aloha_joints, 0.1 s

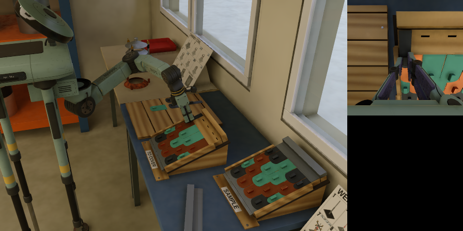R joints -32 108 76 109 88 92 -76, 705 -202 120, 34 -2 -94, -6 -100 0, 11. Torso joints 575. Base. Camera 169 -1491 942, 29 81 -50, 94 -34 0
[-0.550, 1.879, 1.326, 1.903, 1.535, 1.613, -1.325, 0.09, 0.575, 0.000, 0.000, 0.000]

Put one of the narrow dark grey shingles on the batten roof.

[-0.550, 1.879, 1.326, 1.903, 1.535, 1.613, -1.325, 0.22, 0.575, 0.000, 0.000, 0.000]
